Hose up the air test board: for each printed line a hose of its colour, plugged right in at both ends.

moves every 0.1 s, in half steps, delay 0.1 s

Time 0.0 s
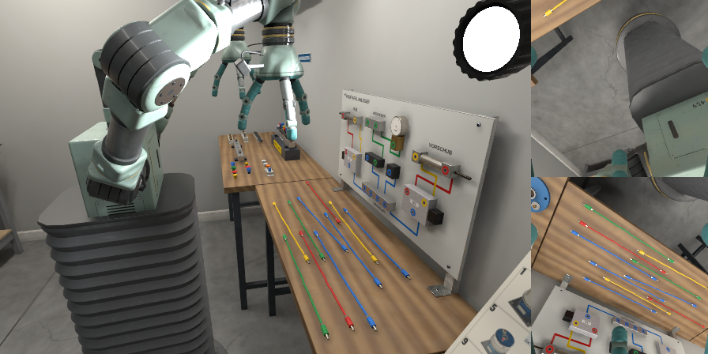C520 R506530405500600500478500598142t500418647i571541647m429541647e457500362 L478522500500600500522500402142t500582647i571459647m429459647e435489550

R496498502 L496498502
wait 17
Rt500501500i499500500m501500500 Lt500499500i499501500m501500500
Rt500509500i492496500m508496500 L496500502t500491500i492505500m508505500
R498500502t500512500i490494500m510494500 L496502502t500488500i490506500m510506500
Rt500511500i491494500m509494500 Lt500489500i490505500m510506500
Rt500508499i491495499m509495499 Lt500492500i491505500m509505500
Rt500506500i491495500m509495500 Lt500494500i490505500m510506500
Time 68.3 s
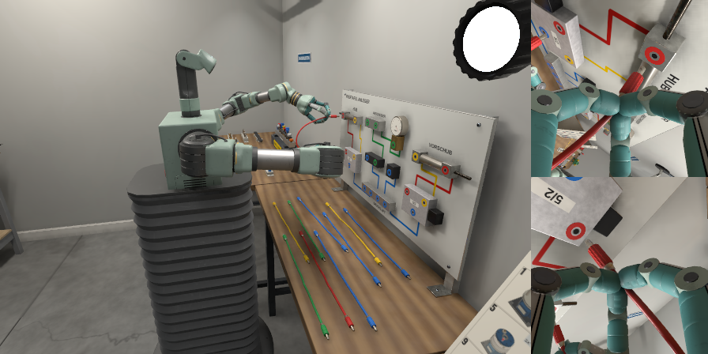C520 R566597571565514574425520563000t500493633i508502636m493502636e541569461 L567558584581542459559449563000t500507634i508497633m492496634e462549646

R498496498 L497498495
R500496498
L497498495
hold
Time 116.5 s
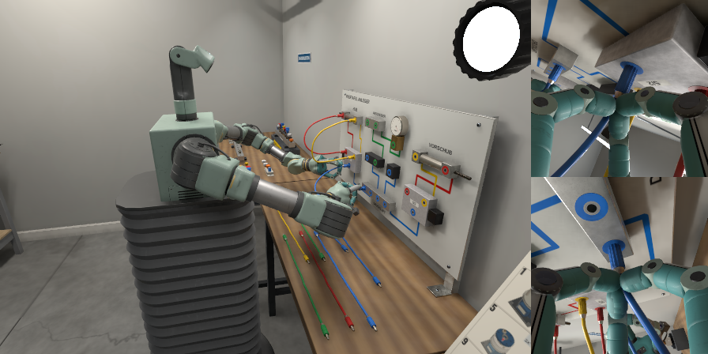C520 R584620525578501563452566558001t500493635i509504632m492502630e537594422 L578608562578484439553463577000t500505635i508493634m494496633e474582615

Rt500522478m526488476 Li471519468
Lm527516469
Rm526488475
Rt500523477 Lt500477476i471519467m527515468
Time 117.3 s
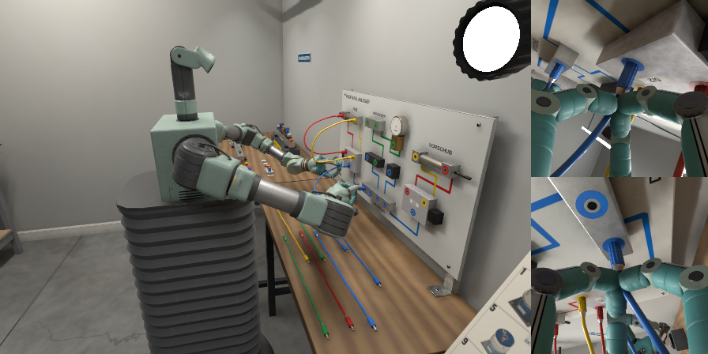C520 R583620525578501563452566558001t500492636i509503633m492501631e537592422 L577608562578484439552463577000t500506636i508494635m494497634e472582615

Rt500523476e524430542
Re521430548
Re517432547
Rt500521479i473487474m524489478e513440547 Lt500478478i473517470m525514471
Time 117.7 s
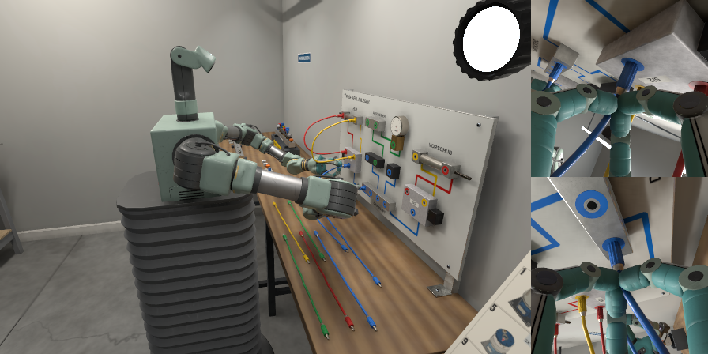C520 R583620525578501563452566558001t500492636i509503633m492501631e541582428 L577608562578484439552463577000t500506636i508494635m494498634e472582616

R496496497t500509488i485494487m513496490e508456538 L496498497t500491487i485510484m513507485
Rt500495495i500502497m498504499e504474525 Lt500506495i501501495m497497496
R499496496t500490497i506506500m492508502 L498498498t500511498i507497498m490493499
R497492493t500488499i507507500m491510502 L495496503t500512499i508495499m489491500
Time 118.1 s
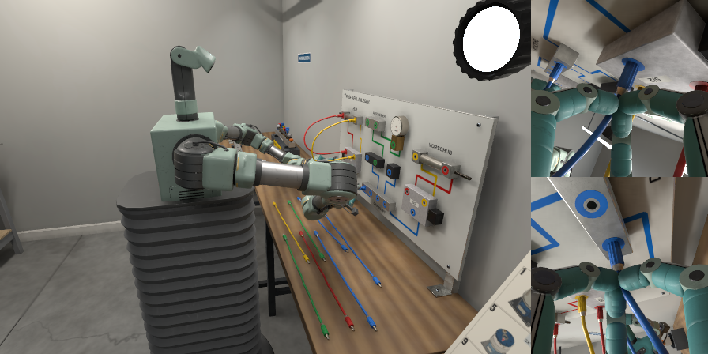C520 R583620525578501563452566558001t500492633i510503633m492501631e543574434 L577608562578484439553463577000t500508634i508495634m494499632e472582615

R494490489t500493501i507506501m492509502 L491492509t500507500i507495500m490491501
R489482478i503502500m497503500 L483488518i503498500m496496500
R481476469m500499500 L472486526m500500501
R457476463499506506500i499499500e502486474 L450488522502498500500t500499500
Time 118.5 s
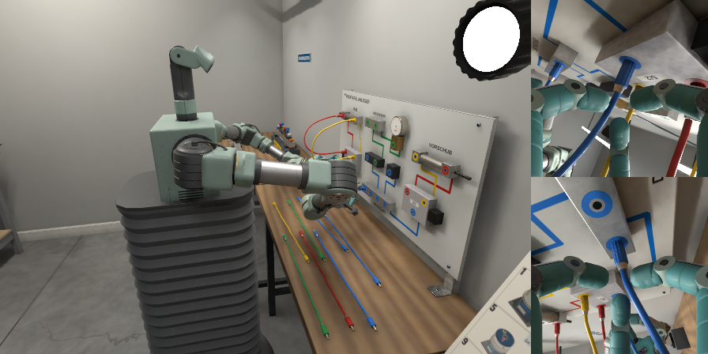C520 R583619523578501563452566558023t500481632i517510633m483511633e543573433 L576608564578484439552463577022t500519632i516491632m483490632e471581616

R428482468497516516500 L421496510504496503500e438482531
R405490471494526525500 L399506496505492509500m501501500
R400496468491532531500 L388518490507486517500
R411502460489532531500 L394528493510480524500
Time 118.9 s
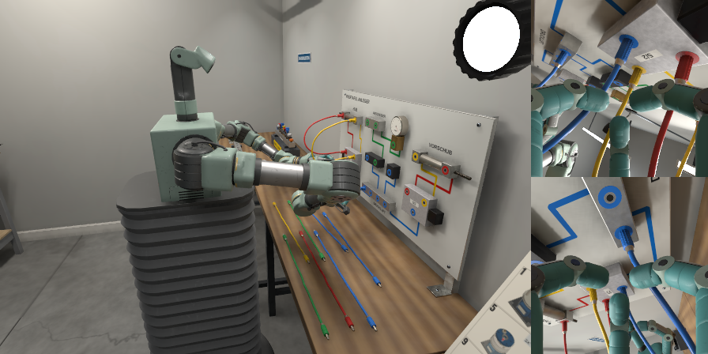C520 R574616518582507557452563561020t500481632i516509633m484509632e543572428 L566607566579487441551463577020t500518632i516491632m484491633e462579621

R431506453491530529500 L409534498513476530500
R452510448492526525500e488548486 L426536505513474534500
R466512444494524523500 L442536511512474536500
R477512444495522521500 L453534517510476538500
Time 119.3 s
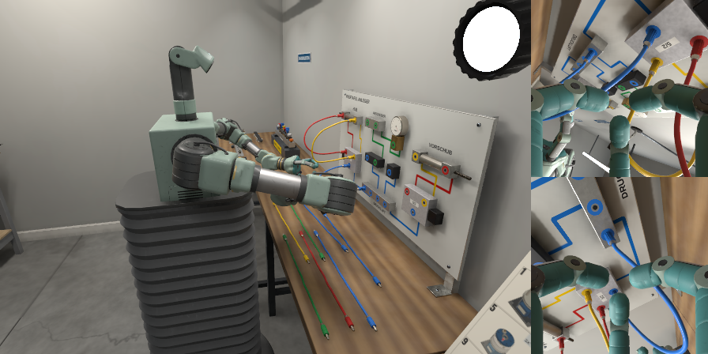C520 R562617510587525542452559565020t500481632i516509633m484509632e541582426 L551613567587502452546466582020t500518632i516491632m484491633e446576625

R481512442495520519500 L462530524510476540500
R485512441495520517500 L467528531508476542500
R487514439495520517500 L472526538508474542500
R490514438495520519500e487524470 L475526541507476544500
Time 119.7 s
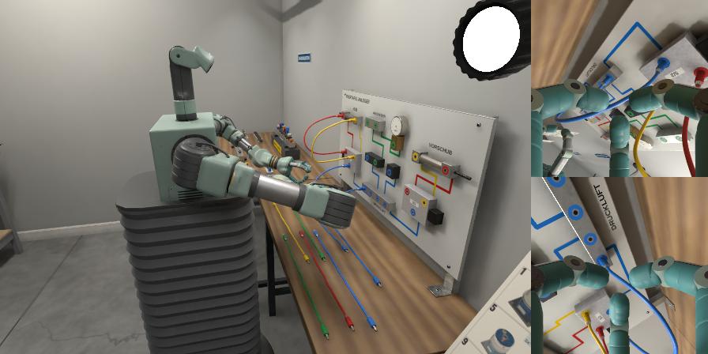C520 R559620501588536531453556569020t500481632i516509633m484509632e539588422 L545619571591524465541472587020t500518632i516491632m484491633e440571626

R490514438495520519500e489518468 L477524543507476544500
R490514438495520519500 L477522541507478546500
R490514438495520519500 L478518537507478546500
R490514438495520519500 L477516529507478546500
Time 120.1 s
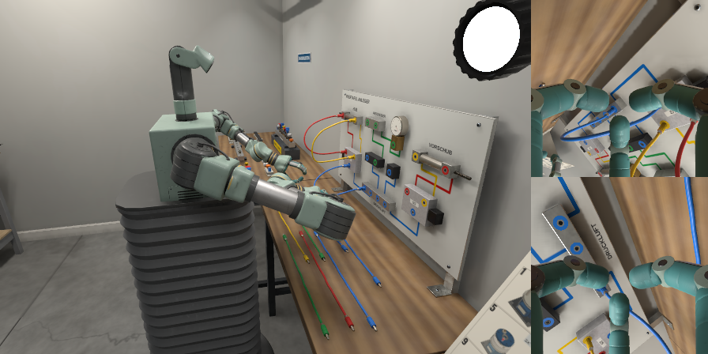C520 R558623491587546520455553572020t500481632i516509633m484509632e537592416 L541624578586546478535478591020t500518632i516491632m484491633e438565627

R492514438495520517500 L475514518509480546500
R492514438495518517500 L473512502509480546500
R491514440495518517500 L472512487511480546500
R491514442495518517500e494498471 L470510471513480547500
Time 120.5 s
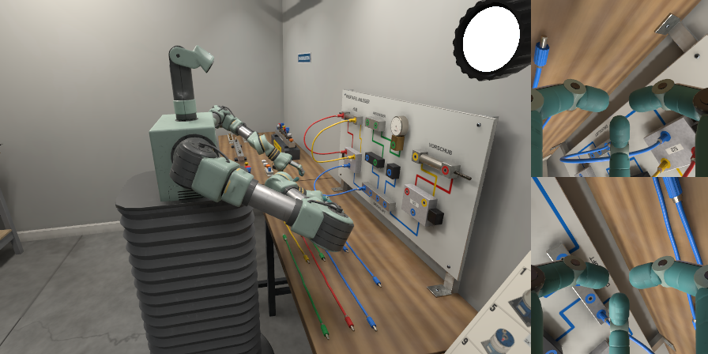C520 R557626481583556509458551575020t500481632i516509633m484509632e534596411 L537627583574567490529483594020t500518632i516491632m484491633e441560627

R491512442495518517500e500484474 L468510457515480545500
R491512444495518517500e508466475 L468510444515480543500
R493510444495518517500e512452476 L466510432518478541500
R492512446495516517500e514444478 L466510422520478542500
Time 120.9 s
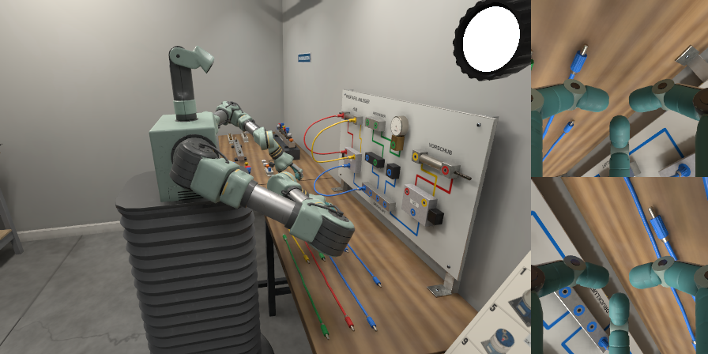C520 R556629471577564499461549578020t500481632i516509633m484509632e534594406 L532630578555583502522483596020t500518632i516491632m484491633e455555625

R492510446496516515500e512446478 L465512412522476540500
R490512446496516515500 L467512402522476538500
R490512446496518515500 L466512393524476538500
R491512444495518517500 L469514386525474536500
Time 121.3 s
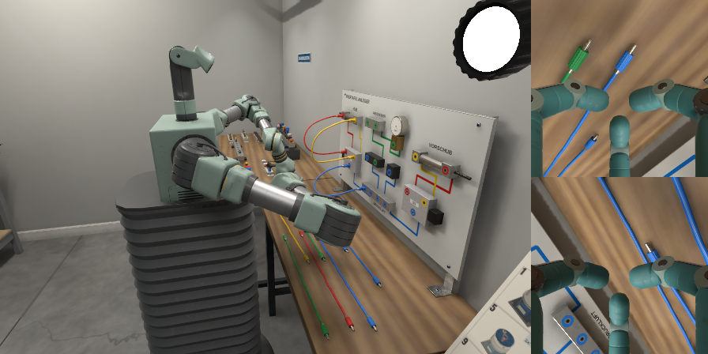C520 R555631463571570491463548580020t500481632i516509633m484509632e536586402 L527633565534593517514477596020t500518632i516491632m484491633e482548613

R491512444495518517500 L473516378525472536500
R491514440495520519500 L480518371525472532500
R492514434495522521500 L489518365524470530500
R493516428494524523500 L507518363522470526500
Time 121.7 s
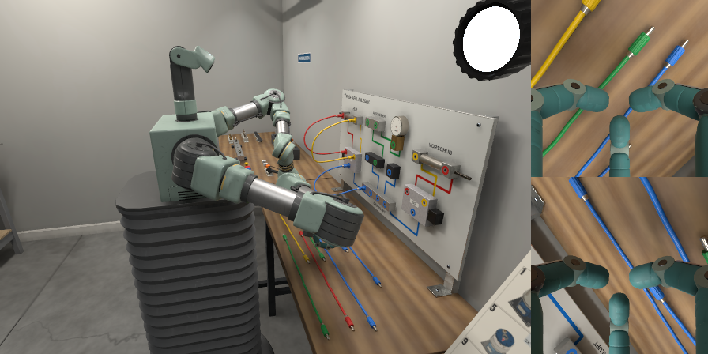C520 R554634453562576482467546582020t500481632i516509633m484509632e535583397 L522636546511594533506467594020t500518632i516491632m484491633e509541584

R498518423494526527500 L531518369521470522500e563526322
R508520424491530531500 L560516388516472513500e542536349
R525518433491532533500 L588514419512476504500
R544514450491534533500 L612510455507482497500
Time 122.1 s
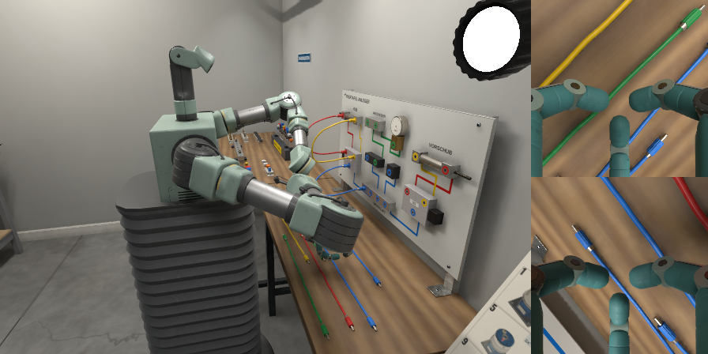C520 R554638440547583471473545585020t500481632i516509633m484509632e532580389 L527639526492589544495455589020t500518632i516491632m484491633e521543554

R565508472491534533500 L627506488503488492500
R579502490491532531500e523496544 L624502509502492490500
R579498502492528527500 L607500517
R568498507494522523500 L582498517499498494500
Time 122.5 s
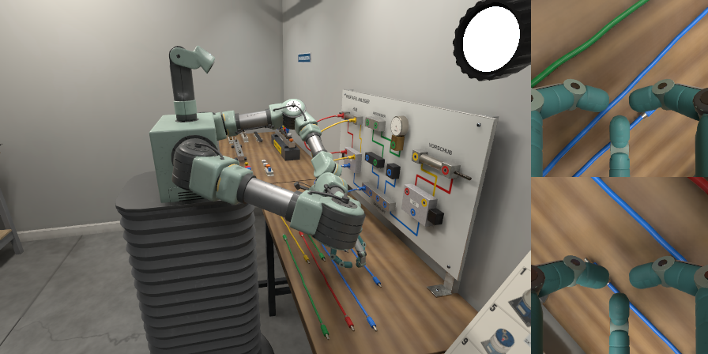C520 R563641434524588459480546587020t500481632i516509633m484509632e533578390 L546640520490588547487452587020t500518632i516491632m484491633e524548544

R550496506496516515500 L557498511
R532496505498512510500 L535496508501500496500
hold
L506496503500500498500
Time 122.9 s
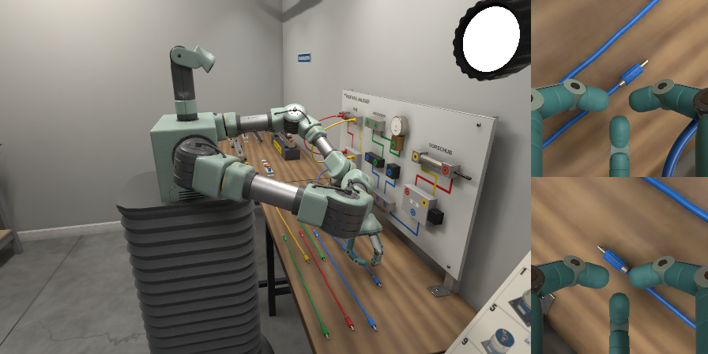C520 R572641434509588454485547587020t500481632i516509633m484509632e537577398 L557641523491588546485453587020t500518632i516491632m484491633e524552543

R500496502 Lt500501501
hold
hold
hold
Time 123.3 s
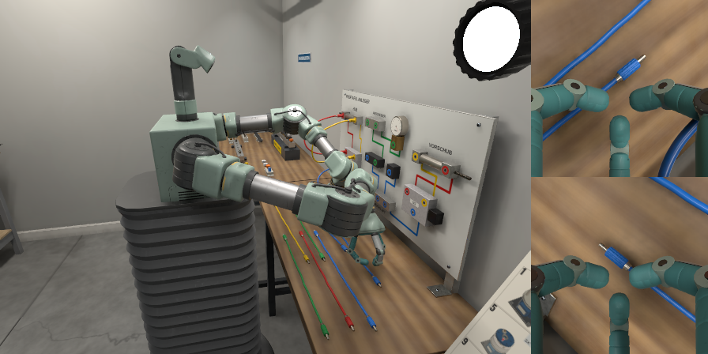C520 R573641434508589454486546587020t500481632i516509633m484509632e537577399 L558641523492588547484453587020t500518633i516491632m484491633e524552543

hold
R497496504 L497498506
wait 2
R497496504 Lt500500499
hold
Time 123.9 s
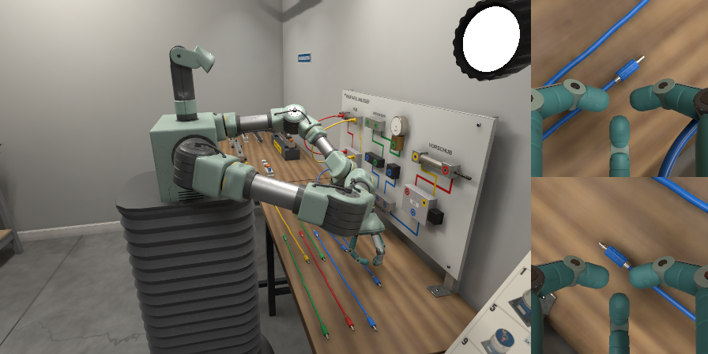C520 R573641435508589454486546587020t500481632i516509633m484509632e537577399 L558641524492588546484453587021t500518633i516491632m484491633e524552543

Lt500499499
hold
R500504502i498499499m501499499 L497502504500498500500i499501500m502501499
R502516502t500505497i493496495m507496495 L495516507500494500500t500495497i493504496m508504495
R502532500498498500500t500501499i498499499m502499499 L492532511500488500500t500499500i498501500m502501499e501544508
R502544500t500506497i493496496m508496496e496526510 L492544515500484500500t500495498i493504496m507504496e500560510
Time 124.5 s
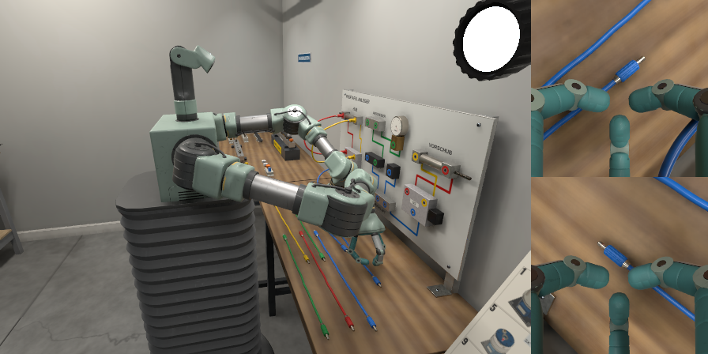C520 R573641435508589454486546587017t500482632i514508631m486508631e537578400 L558641524491588546483453587016t500517631i514492632m487492632e524553543

R502548500t500500501i500500501m499501501e492550515 L494546513500486500500t500501501i500500501m500500501
R502538502t500504498i495497497m505497497 L494540511500490500500t500501502i502499502m497498502
R498530502t500498502i504503503m496502503 L495530505t500503503
R496518501500500500500t500498502m496502503 L495520503t500501501
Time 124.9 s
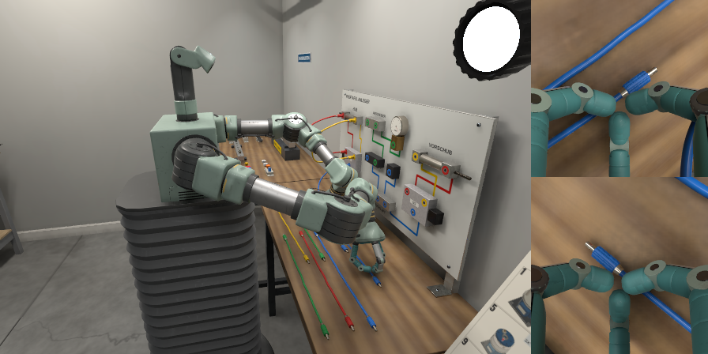C520 R574649435508588454485547587009t500486630i510505629m490506629e536584401 L558649526488588546477453585011t500515631i511493631m489494631e524561545

hold
R496504501i504502503
Rt500499501i504503504
hold
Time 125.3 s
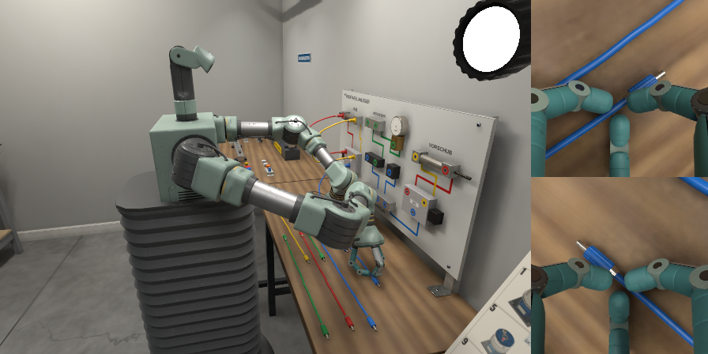C520 R574651435508588454485547587014t500485632i513507631m487507632e535586402 L557651526487588546476453585015t500516632i513493632m486492632e524563544

Rt500499501i503502502m499501501
Ri503503503m499502502 Li501499501m499500501
Rt500503501i499500502m502500501 Lt500497501i498501501m502501501
R498502500t500505501i497499501m503499501 Lt500495501i496502501m503502501
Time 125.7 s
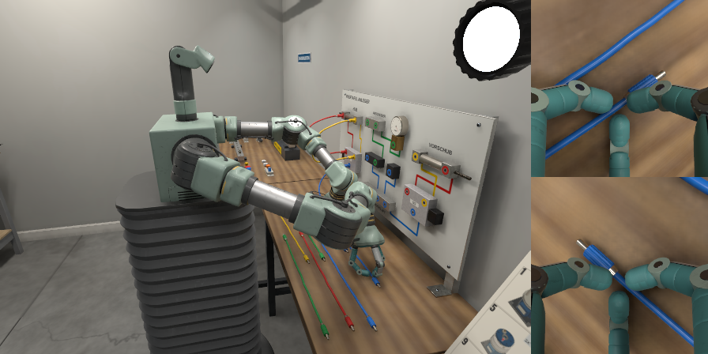C520 R574651435508588454485547587014t500484632i513507632m487507632e535587402 L557651526487588545476453585015t500516632i513493632m487492632e524563544

Ri496499501m504498501 L497504504m504502500
Rt500505500i496498500m504498500 Lt500495500i495502500m504502500
Rt500500499i496498500m504498500 Lt500498500i495502500m504502500
Rt500500499i495498500m505498500 L496502501t500501500i495502500m504502500
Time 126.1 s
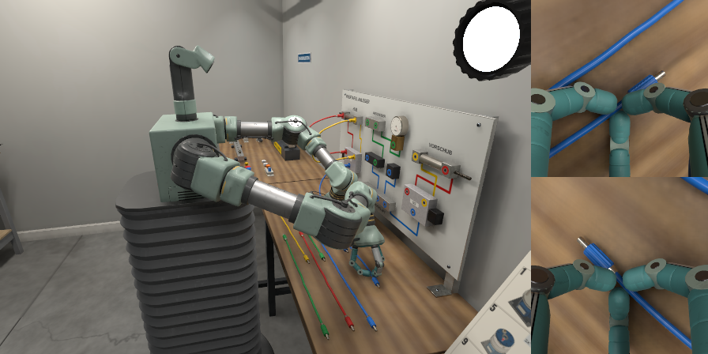C520 R574651435508588454485547587007t500488633i511506633m490505633e535587402 L557651526487588545476453585007t500511633i510495633m490494632e524563544

Ri499500500 Li499500499m505503499
Ri500501500m505498500 Lt500499499i498501499m501501499
Rt500503498i495498497m505498497 Lt500491495i489506491m510505492
Rt500512492i484492488m514492487 Lt500484489i479511481m519511482
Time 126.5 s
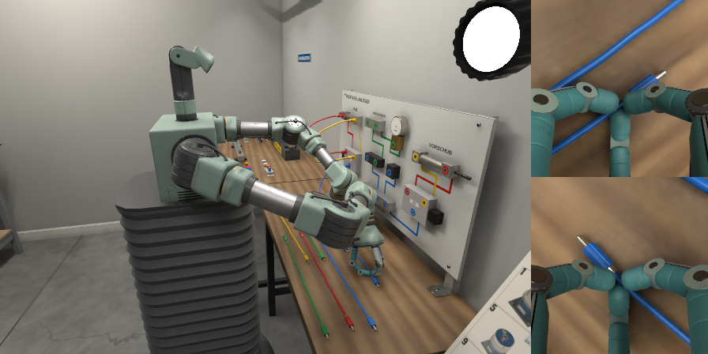C520 R574651435508588454485547587006t500487633i511505633m493504633e535587402 L557651526487588545476453585006t500512633i510496633m491495633e524563544

Rt500519486i475488477m522488476 Lt500478482i473514471m526514472
Rt500521482i473486472m525486471 Li474514472
Rt500521482i473486473m525486473 Li475513473
hold
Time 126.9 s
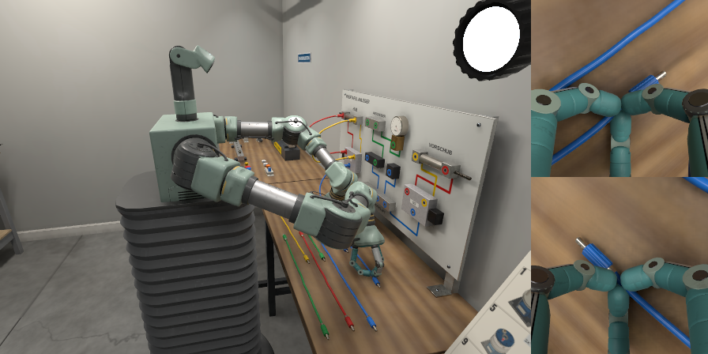C520 R574651435508588454485547587004t500489633i510504632m493503631e535587402 L557651526487588546476453585003t500510633i507497631m491496632e524563544

Rt500521481i473487474
hold
Lt500479481m526514473
hold
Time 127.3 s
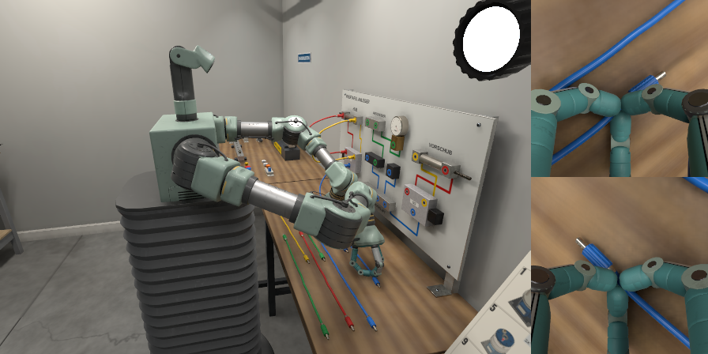C520 R574651435508588454485547587003t500489634i510503631m493502631e535587402 L557651526487588546476453585002t500510633i508497631m491496632e524563544

Rt500521481
R496498499 L498500502i474514473
R496494501 L498496500
R495480503 L498482498
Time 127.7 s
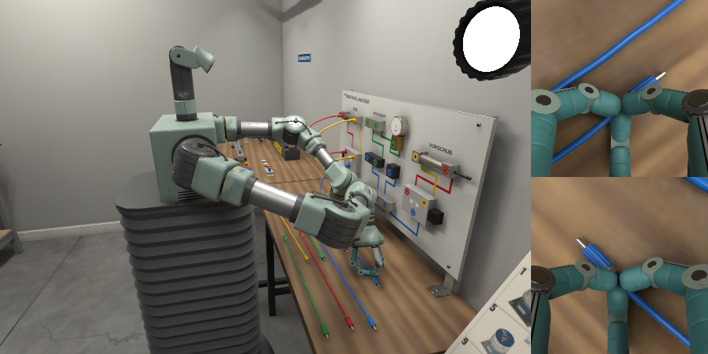C520 R574651435508588453485547587003t500489634i510503631m493502631e535587402 L557651526487588546476453585002t500510633i507497631m491496632e524563544

R495464505 L499464496
R494448509i472487474m526487474 L497448493
R494438509t500522480 L497438493m527514473
R494444509 L499444494t500479480
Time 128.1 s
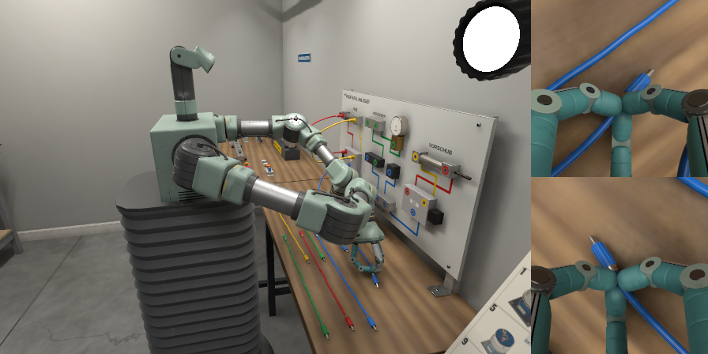C520 R574647436508588453485547587002t500489634i510501631m493500631e536583402 L558647525487588546476453585001t500509634i507498631m492497631e524560544

R497456508t500522479m527489474 L499456496
R497472506 L498474498
L498484500
Lt500479480
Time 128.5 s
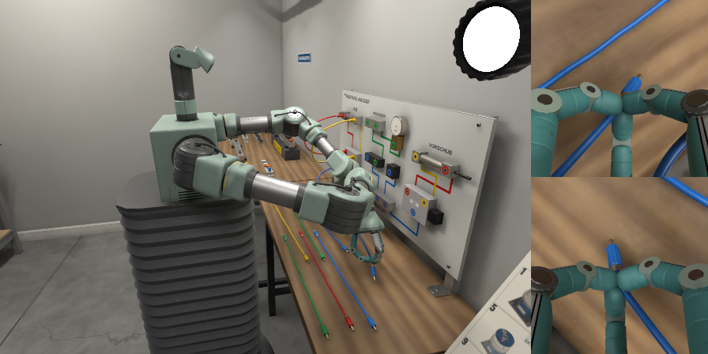C520 R573640437508588454485547587002t500490635i510501631m493500631e538577402 L558640524487588545476453585001t500509634i508498631m492498631e524554544

R498496502
hold
hold
R498494502501494494500 L500496502
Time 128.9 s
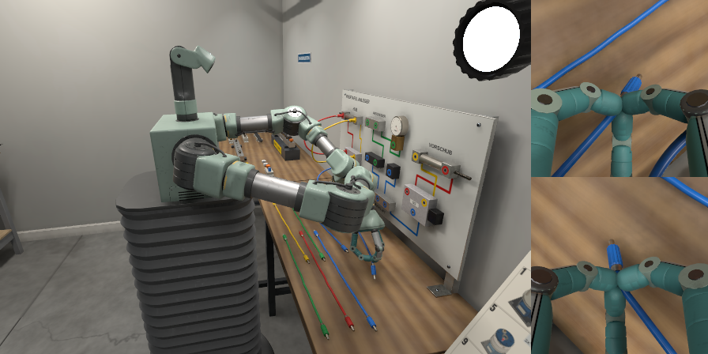C520 R573639437508588454485547587002t500490635i510501631m493500631e538576402 L558639524487588545476453585001t500509634i508498631m492498631e524554544

R500490502502488488500 L502494500500500502500
R499484504503480478500 L505490497497500506500
R501480504504474472500 L505490493497502508500
R501476504505468466500 L504490488497510504500
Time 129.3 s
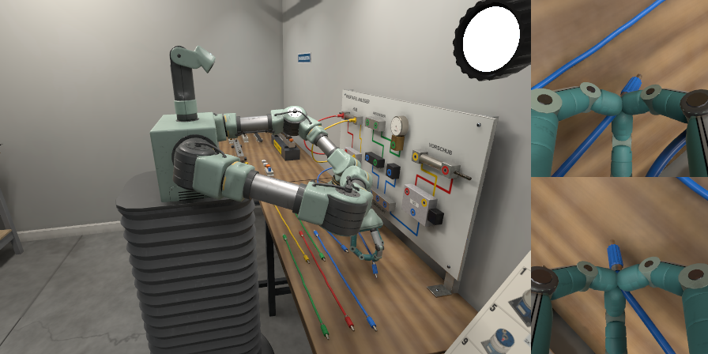C520 R574638437518588456482547586002t500490635i510501631m493500631e537577400 L558639524486588545476453585001t500509634i508498631m492498631e524554544

R503472507506466464500e474530457 L503490482498518500500
R503470509506466464500e472532457 L499490478497526493500i473513473
R502468511506466464500e470534459 L498488471497532491500
R502466511506466464500 L497486465496534485500
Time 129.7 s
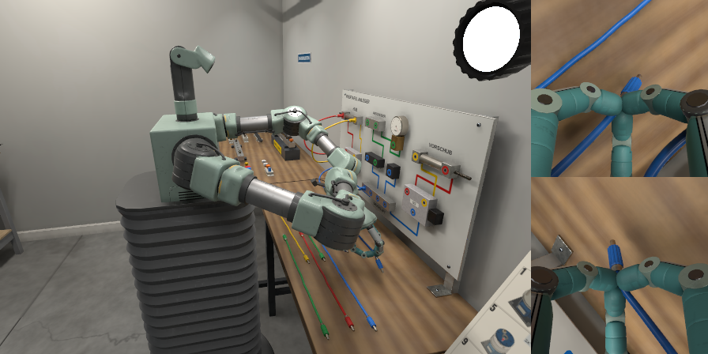C520 R576634438542584465475548584002t500490635i510501631m493500631e534581392 L559638520491589545485454588001t500509634i508498631m492498631e524554543

R502464511506466462500 L498482461497534481500
R502464512506466462500 L497476457496534475500
R502464512506466464500 L499472453498534471500
R504464513506466464500 L500468451499532467500
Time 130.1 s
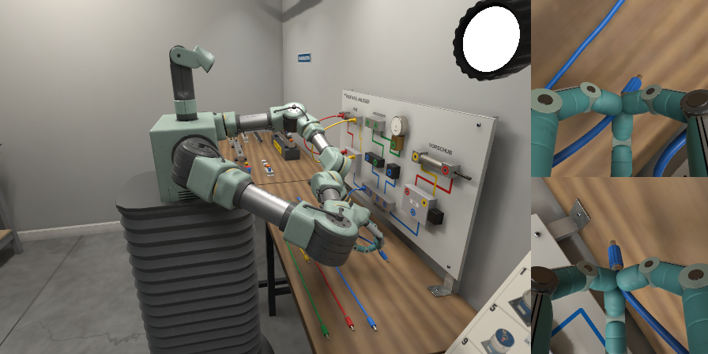C520 R577629440564574478469550581002t500490635i510501631m493500631e528585385 L560635514509590544497457590001t500509634i508498631m492498631e524551543

R504466513507468467500 L500466451502530464500
R504466513507468467500 L501462456504528460500
R504468513505470468500 L503462458506528460500
R506468511505470468500 L506462460509528459500
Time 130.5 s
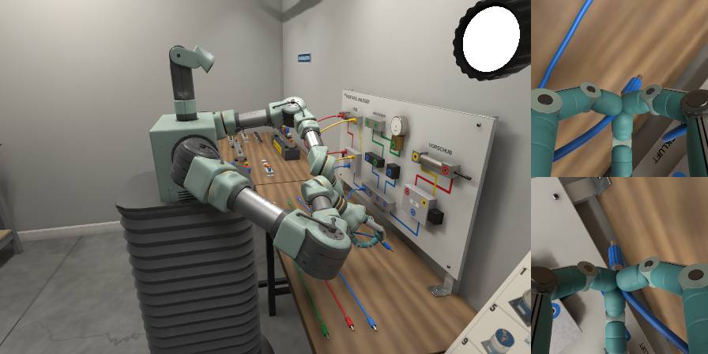C520 R579624443579561494465553577002t500490635i510501631m493500631e523587378 L562630506535584542503455589001t500509634i508498631m492498631e524545541

R506470513505472470500 L508464461509528459500t500478479
R506470513505472470500 L510466463511528459500
R506470513505470468500 L512466463510528461500
R508470511505470468500 L516470464512530463500m526513473e501516478
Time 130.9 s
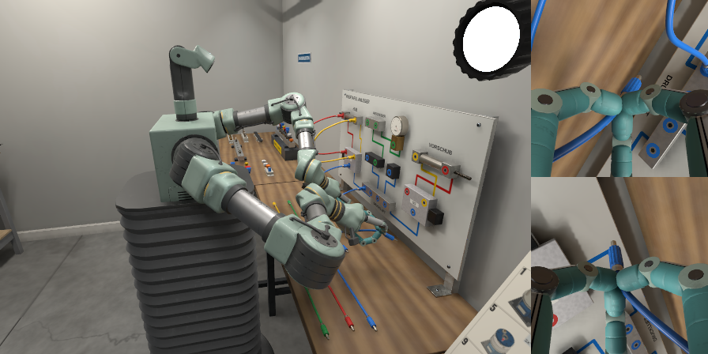C520 R580619445588547509462557573001t500490635i510501631m493500631e518586372 L564624499559571539506448585000t500509634i507498632m492498632e523541534

R508470511505468466500 L520472465512532465500e505532493
R512472512508466465500 L521480467511534469500e508540503
R512472512508466465500 L527484468509536471500e508544513
R514474512506464464500 L529492470506538477500e509554532
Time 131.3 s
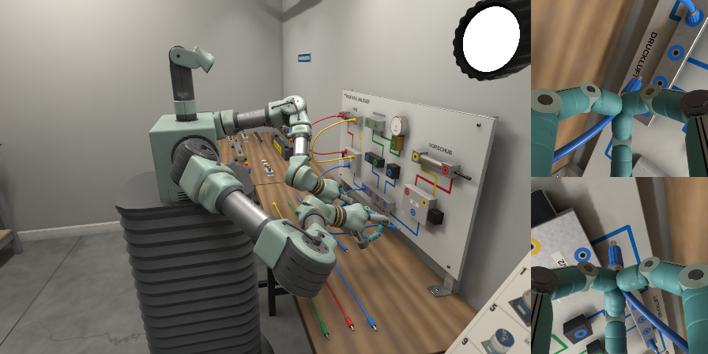C520 R583614447592530526460562568001t500491634i510501631m493500631e513585365 L569619493577556531511441580000t500509634i508498632m492498632e523543531

R514476512506466464500 L533496473505538479500e508550540
R517480511505472470500 L538500478503540482500
R516482513503478478500 L541504482501542482500
R517482511502486486500 L540504488501538484500
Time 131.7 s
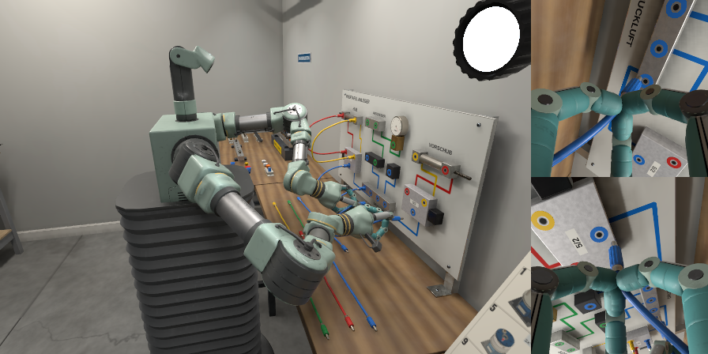C520 R585610449589512543461566563001t500491634i509501631m493500631e508585361 L575619488588546514521437575000t500509634i508498632m492498632e524550536

R515486508 L536506491500532486500
R515490506i472488474 L533502497499522492500
R513492506 L531500499
Rm528489473 L520496501
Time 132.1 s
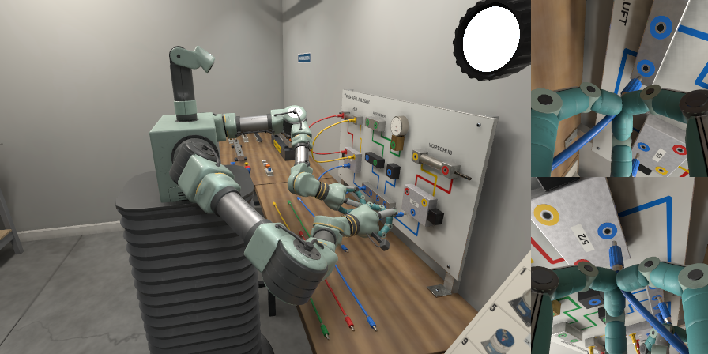C520 R588609450588508547460568562001t500491635i509501631m493500631e508585361 L582620486592540499529435571000t500509634i508498632m492498632e524553542

L510496502
R500496502t500522479
hold
hold
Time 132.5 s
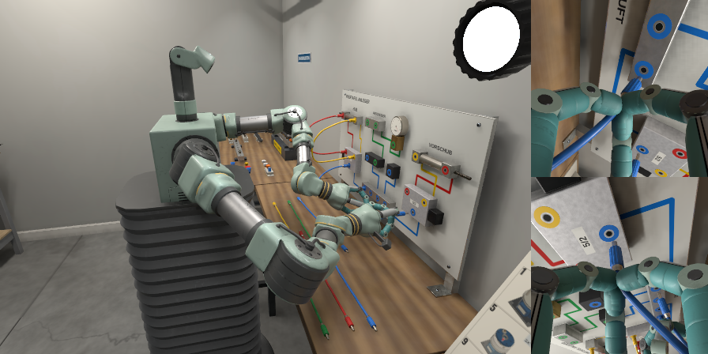C520 R589608450588508547460568562001t500491635i509501631m493500631e508585361 L584620486592540498529435570000t500509634i508498632m492498632e524553543

Rm528488472
Ri471488473
R500496500t500522478 L499496504
R503494496 L501498506e500512512
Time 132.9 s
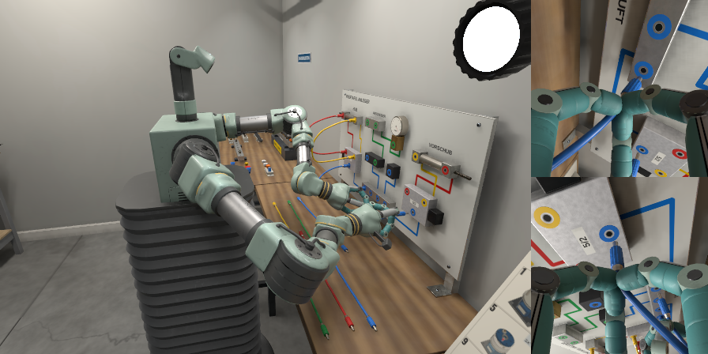C520 R589608451588508547461568562001t500491635i509501632m493499632e509585362 L584620487592540498529435570000t500509634i508498632m492498632e524553543

R506492491i471488472 L504498511e499514516
R508492489 L504498513e499518520
R509492491e504492501 L506498511e499518518
R510492500 L507498507
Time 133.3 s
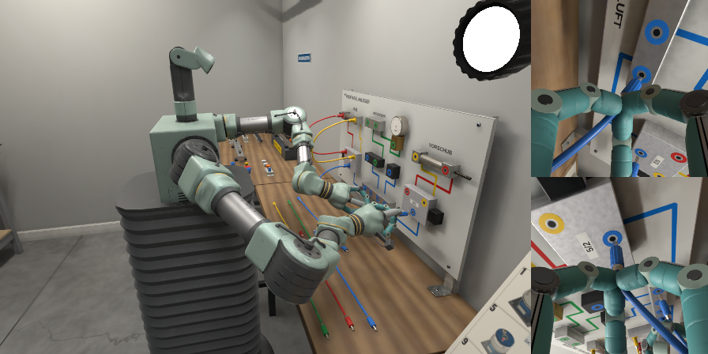C520 R591608449588508547461568562001t500491635i509501632m493499632e508584361 L585620488592540498529435570000t500509634i508498632m492498632e524555545

R509492506 L510496502
R506496511 L509498497
R507498509500504498500 L509498497500498500500
R509500509501508494500 L509496497500496500500
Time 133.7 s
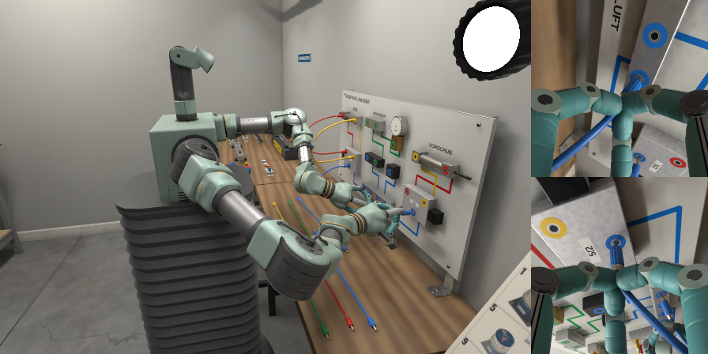C520 R593607450588508547461568562001t500491635i509501632m493499632e509583362 L587620488592540498529435570000t500509634i508498632m492498632e524556546

R508502511501512492500 L510496500500492502500
R512502512502514490500m529488471 L514496502500492502500
R513502510501512492500 L514496502500492502500
hold
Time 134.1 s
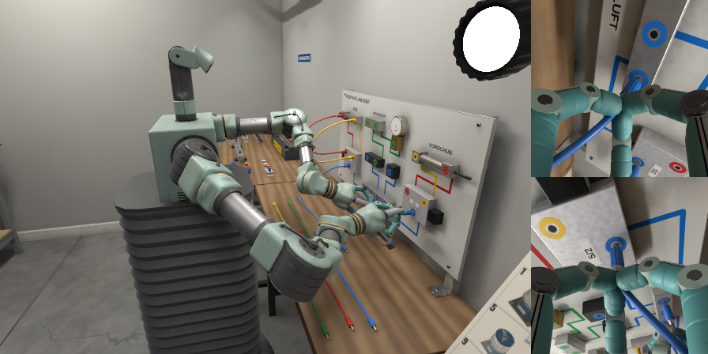C520 R594608451591504542467569565001t500491635i509501632m493500632e511587364 L588620488591541501528436571000t500509634i508498632m492498632e524557544

hold
hold
L507496505
L507496505
R506496501 L509496506
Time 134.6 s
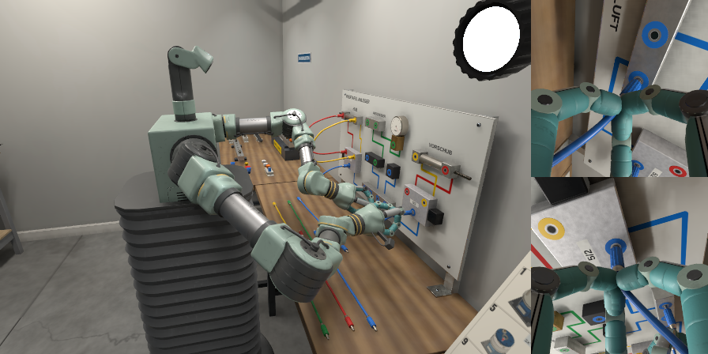C520 R594608451592503540470569566001t500491635i509501632m493500632e512589366 L589620487591541503527436572000t500509634i508498632m492498632e524557543

R516498502 L517496509
R526498502 L524498512
R536498504 L534498514
R544498503 L544498517
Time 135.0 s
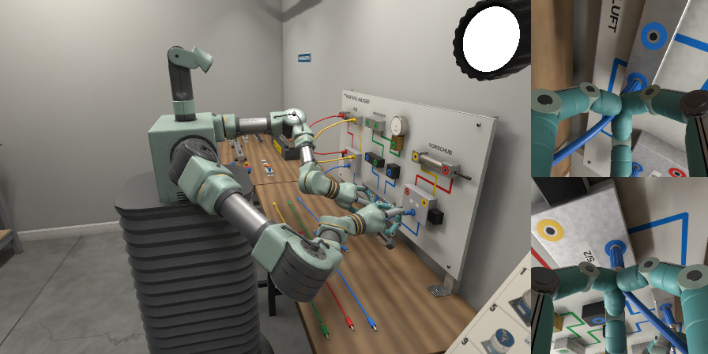C520 R595608451592503540469569566000t500491635i509501632m493500632e512589367 L590620488591541502527436572000t500509634i508498632m492498632e524557544

R552498504 L552498516
R554500506 L556498517
R548498504t500521480 L548498516t500479480
R546500503498502500500i473486475
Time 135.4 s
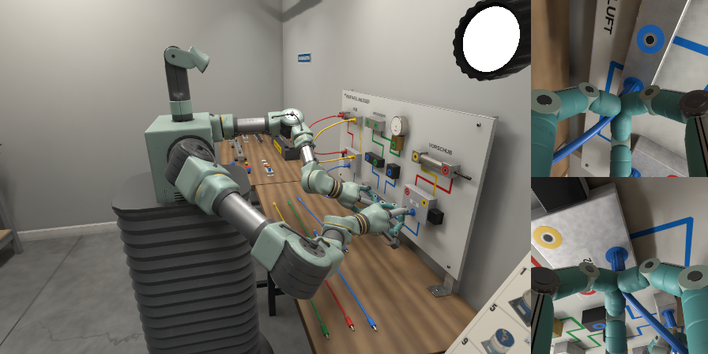C520 R598608452591502540469569566000t500492633i508503630m493500632e514589369 L592620488591542502528436572000t500508634i508497631m492497631e524557544

Rt500519483m529488472 Li473515474m526514474
Ri474486477
Li473515475
Lm526515475
